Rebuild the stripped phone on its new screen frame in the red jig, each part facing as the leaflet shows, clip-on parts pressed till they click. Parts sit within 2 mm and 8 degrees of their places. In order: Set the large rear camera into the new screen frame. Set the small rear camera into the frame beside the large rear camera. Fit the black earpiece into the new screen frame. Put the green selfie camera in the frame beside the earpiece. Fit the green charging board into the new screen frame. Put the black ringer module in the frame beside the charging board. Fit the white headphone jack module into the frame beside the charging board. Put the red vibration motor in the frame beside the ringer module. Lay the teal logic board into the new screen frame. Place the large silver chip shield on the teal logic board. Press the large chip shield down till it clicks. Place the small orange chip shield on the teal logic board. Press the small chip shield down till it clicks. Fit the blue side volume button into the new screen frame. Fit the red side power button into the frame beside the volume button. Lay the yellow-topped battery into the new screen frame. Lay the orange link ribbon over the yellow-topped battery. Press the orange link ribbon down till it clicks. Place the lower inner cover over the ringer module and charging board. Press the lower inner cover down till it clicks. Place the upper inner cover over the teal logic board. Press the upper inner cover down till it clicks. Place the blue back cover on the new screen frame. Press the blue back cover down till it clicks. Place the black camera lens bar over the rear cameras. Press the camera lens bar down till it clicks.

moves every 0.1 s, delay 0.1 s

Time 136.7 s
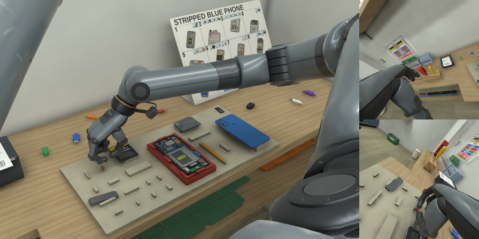C533 R450655440500600500411499454000t517534608i525558609m506544574r487540567e560592449 L433556343501600500590499456096t517513622i529394623m506393625r482393621e465551252

R493508500
R499506501
R501504501
R500501499
hold
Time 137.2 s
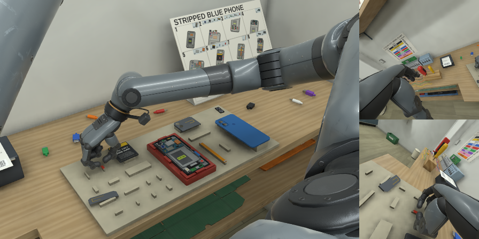C533 R447658439499600500411499454000t517534608i525558609m506544574r487540567e555594447 L434556343501600500590499456096t517513622i529394623m506393625r482393621e465551252

hold
R500503500
R500505500
R500505500
R500504500
